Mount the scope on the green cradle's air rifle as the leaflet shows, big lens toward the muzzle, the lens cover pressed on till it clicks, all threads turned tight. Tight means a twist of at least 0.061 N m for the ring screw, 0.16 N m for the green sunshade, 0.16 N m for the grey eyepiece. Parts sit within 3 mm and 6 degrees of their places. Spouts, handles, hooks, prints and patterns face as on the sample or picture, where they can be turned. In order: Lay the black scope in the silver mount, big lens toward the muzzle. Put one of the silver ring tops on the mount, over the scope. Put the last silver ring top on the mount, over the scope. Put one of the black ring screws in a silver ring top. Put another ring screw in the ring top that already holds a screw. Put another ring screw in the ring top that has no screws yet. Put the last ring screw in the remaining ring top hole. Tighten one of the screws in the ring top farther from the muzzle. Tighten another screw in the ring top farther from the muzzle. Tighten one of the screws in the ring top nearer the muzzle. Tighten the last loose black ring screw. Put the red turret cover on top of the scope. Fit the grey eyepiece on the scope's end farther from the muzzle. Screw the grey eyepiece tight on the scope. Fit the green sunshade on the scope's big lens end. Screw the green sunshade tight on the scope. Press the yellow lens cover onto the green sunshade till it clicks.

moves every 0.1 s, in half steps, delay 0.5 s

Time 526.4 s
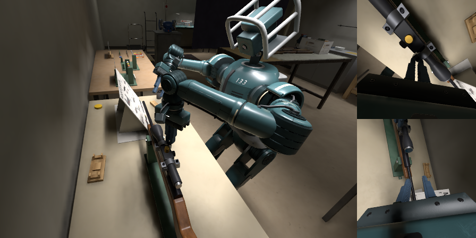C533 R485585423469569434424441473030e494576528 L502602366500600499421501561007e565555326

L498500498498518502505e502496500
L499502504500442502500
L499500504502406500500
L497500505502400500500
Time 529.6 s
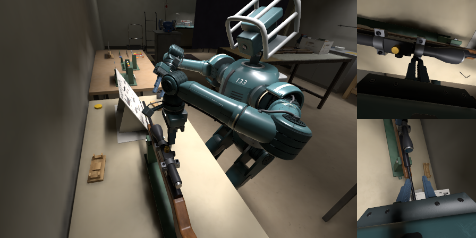C533 R485585423469569434424441473030e494576528 L503602365500600499483501599006e565557325

L497500505500400500500e501484504
L496500503502414500488
L498500500500486500500
L501500496500560500500
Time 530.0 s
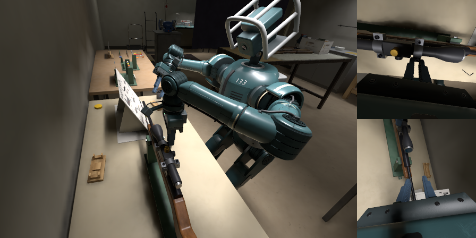C533 R485585423469569434424441473030e494576528 L502603365500600499460500592012e565557325

L501500494500594500500
L501500494498600500500
L499500494498602502500
L499500494500588502510
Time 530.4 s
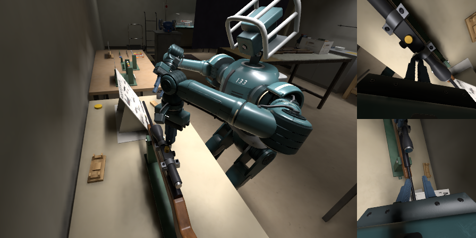C533 R485585423469569434424441473030e494576528 L502602366500600500421501562007e565555326

L498500498500516500506e502496500
L499500504500440500500
L499500504500406500500
L499500504502400500500
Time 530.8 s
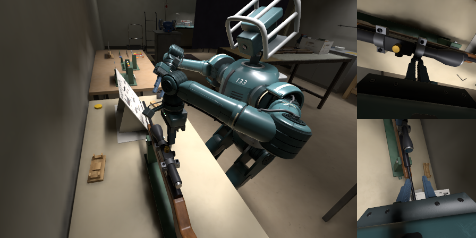C533 R485585423469569434424441473030e494576528 L503602365500600499483501598006e565558325

L497500505500402500500
L497500505500416500487
L498500500500484500500
L501502496500558500500e504502497
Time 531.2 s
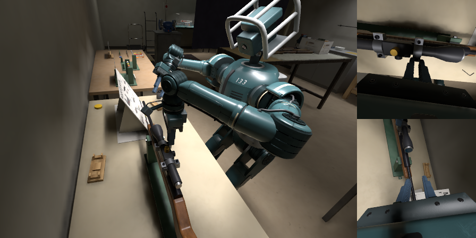C533 R485585423469569434424441473030e494576528 L502603365500600499459501591012e565557325

L501502494500594500500
L501502494500600500500
L501502494498600500500
L499502494498588502510
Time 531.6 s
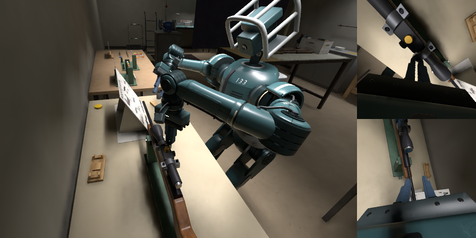C533 R485585423469569434424441473030e494576528 L502602366500600499421501562007e564556326

L498502498500516500506
L499500504502440500500e499488504
L501500504500406500500
L501500504500398500500
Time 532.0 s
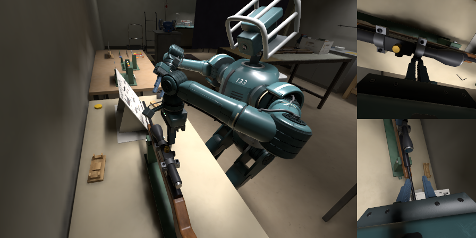C533 R485585423469569434424441473030e494576528 L502602365500600499482501598006e565558325

L497498505500400500500
L497500505500414500488
L500500500500484500500
L501502496500560500500
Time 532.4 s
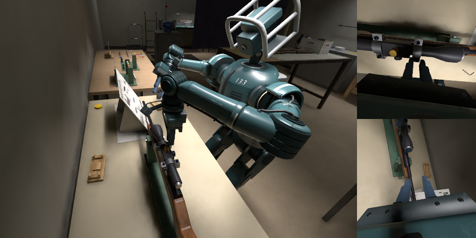C533 R485585423469569434424441473030e494576528 L502603365500600499460500592012e565557325

L501502494500594500500e503508495
L501502494500600500500
L499502494498600500500
L499502494498588500510
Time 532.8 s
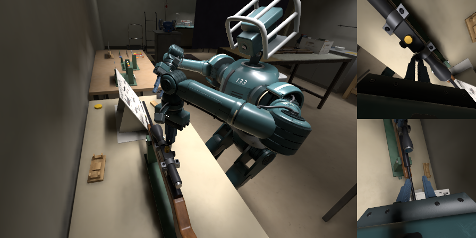C533 R485585423469569434424441473030e494576528 L502602366500600499421501562007e565556326

L498502498500518502505
L497502505502442502500e502490502
L499500504500406500500
L499498504500400500500
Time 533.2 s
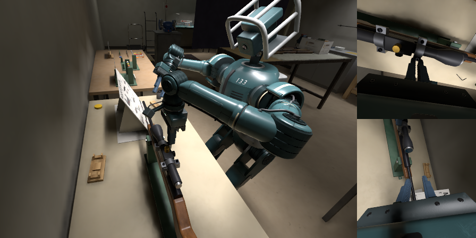C533 R485585423469569434424441473030e494576528 L503602365500600499482501598007e565558325

L497500505500400500500
L497500505502416500488
L498500500500486500500
L501500496500560500500
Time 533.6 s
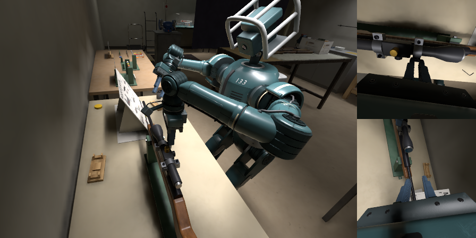C533 R485585423469569434424441473030e494576528 L502603365500600499460500591012e565557325

L501500494500592500500
L501500494500600500500e505504495
L499500494498602502500
L499500494498588502510
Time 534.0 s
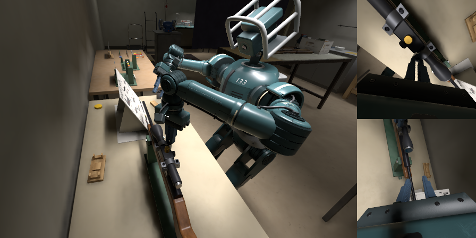C533 R485585423469569434424441473030e494576528 L502603366500600499422501562007e564556326

L498500498500518500505
L497500505500444500500
L499500506500408500500
L499500504500402500500
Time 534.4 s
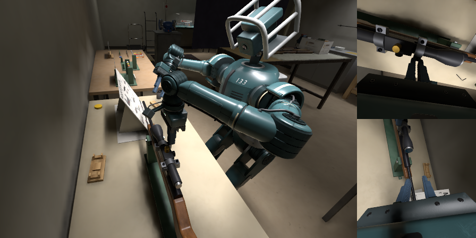C533 R485585423469569434424441473030e494576528 L503603365500600500482500598007e565557325

L497500505500400500500e501486504
L497500505500414502488
L498500500500486502500
L501500496500560500500
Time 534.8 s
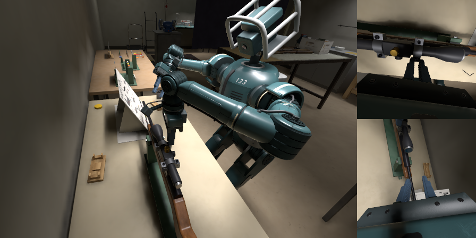C533 R485585423469569434424441473030e494576528 L502603365500600499459501591012e565557325

L501500494500594500500
L501500494500600500500
L501500496498600500500e504502497
L501500496498586500510
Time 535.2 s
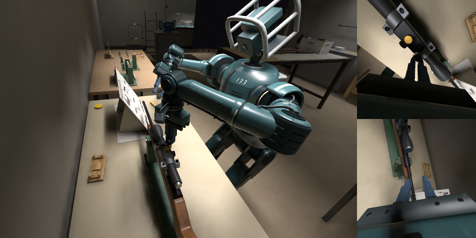C533 R485585423469569434424441473030e494576528 L502602366500600499422500562007e565555326

L500500500500516500505
L499500504502440500500
L499500506502408500500
L499500504500402500500
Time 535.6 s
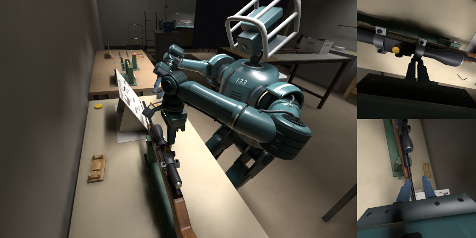C533 R485585423469569434424441473030e494576528 L502602364500600499483501598007e565557325

L497500505500400500500
L495500505500414500488
L498500500500484500500
L501502496500560500500e504502497
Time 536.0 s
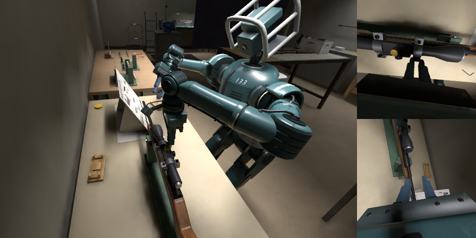C533 R485585423469569434424441473030e494576528 L502602365500600500460500592012e565557325

L501502494500594500500
L501502496500600500500
L501502496500600500500
L501502496498588500510
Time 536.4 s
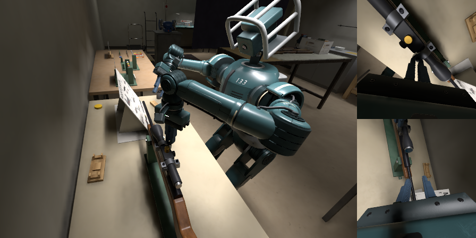C533 R485585423469569434424441473030e494576528 L502602366500600499421501562007e564556326

L500502500500518500505
L499500504502440500500e500490502
L499500504500406500500
L501500504500400500500
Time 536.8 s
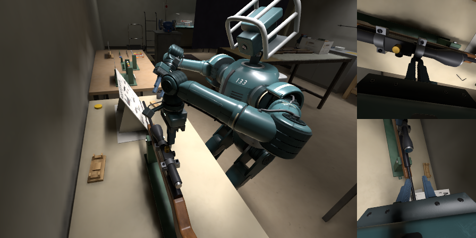C533 R485585423469569434424441473030e494576528 L502602364500600500482500598007e565558325

L497498505500400500500
L494498503500406500500
L496500503500442500500
hold
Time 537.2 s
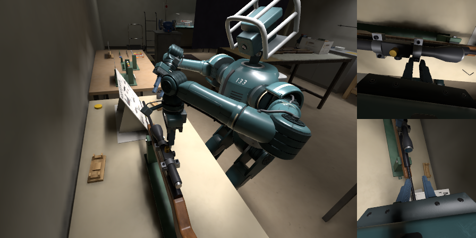C533 R485585423469569434424441473030e494576528 L502603365500600499460500592017e565557325

hold
L499502496500500500500
L499502496500506500488
L501502496500542500500
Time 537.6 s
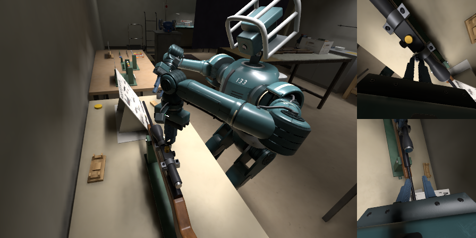C533 R485585423469569434424441473030e494576528 L502602366500600499414501550012e564555326

L503502493500580500500e507504495
L501502494500598500500
L501502494498602500500
L501502494498602500500
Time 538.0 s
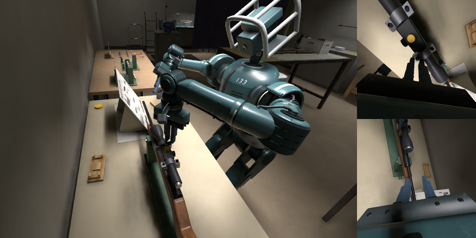C533 R485585423469569434424441473030e494576528 L502602366500600500414500551010e564555326

L499502494500588500510
L498502498500520502506
L496502503500448502500e500490502
L499500504500416500500
